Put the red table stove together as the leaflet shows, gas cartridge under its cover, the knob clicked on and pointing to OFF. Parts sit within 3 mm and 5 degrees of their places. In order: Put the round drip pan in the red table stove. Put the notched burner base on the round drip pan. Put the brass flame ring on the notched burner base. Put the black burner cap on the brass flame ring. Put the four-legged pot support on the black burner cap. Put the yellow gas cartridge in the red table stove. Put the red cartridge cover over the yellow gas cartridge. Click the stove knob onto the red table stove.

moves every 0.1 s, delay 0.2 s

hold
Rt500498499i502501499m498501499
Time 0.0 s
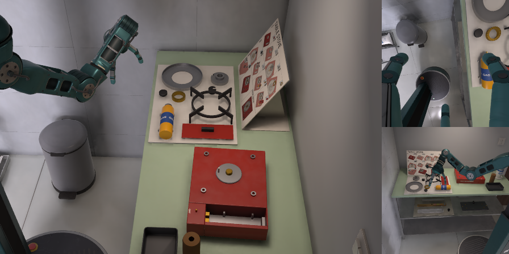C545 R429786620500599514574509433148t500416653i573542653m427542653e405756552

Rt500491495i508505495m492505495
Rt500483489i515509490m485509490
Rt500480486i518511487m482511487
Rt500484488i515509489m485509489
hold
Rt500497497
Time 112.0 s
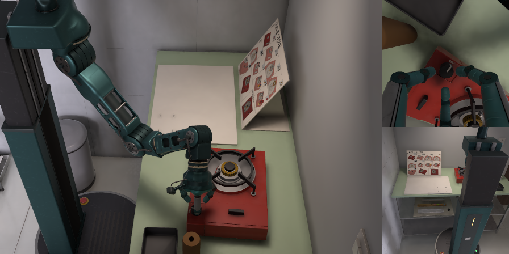C545 R501815477500600500503500600045t500469652i527516653m474515652e454792525

R493466506496500495500t500488500i510506500m490506500
R486458512490500488500t500484500i514508500m486508500
R478461518486500483500t500483500i515509500m485509500
R475465520484500481500
R476470519485500482500
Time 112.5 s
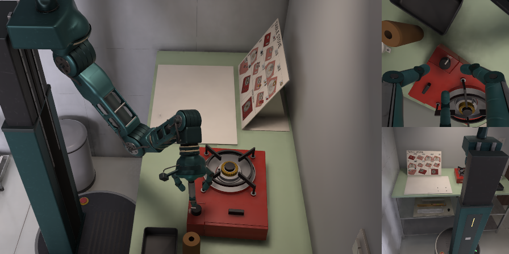C545 R497801480512599490503510599071t500455652i538522653m463522652e453793526

R480478516488500485500
R485484512491500488500
R492490506494500493500
R497496502
hold
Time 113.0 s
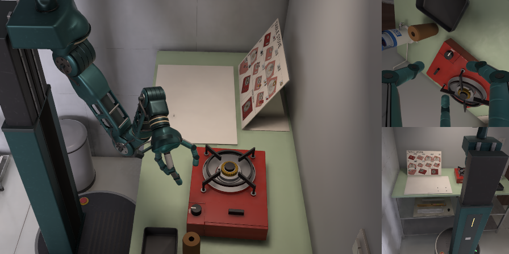C545 R487788488539586468509531595089t500447652i546527653m454526652e443803536

hold
hold
hold
hold
hold
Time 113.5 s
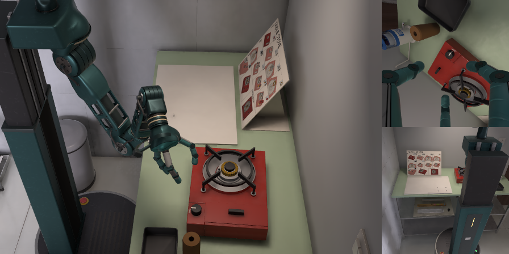C545 R487787488539586467509532594089t500447652i546527653m454526652e442803536

hold
hold
hold
hold
hold
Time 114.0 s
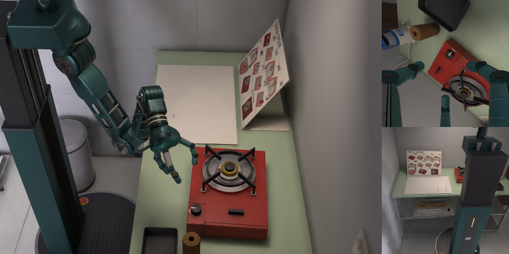C545 R487787488539586467509532594089t500447652i546527653m454526652e442803536

done
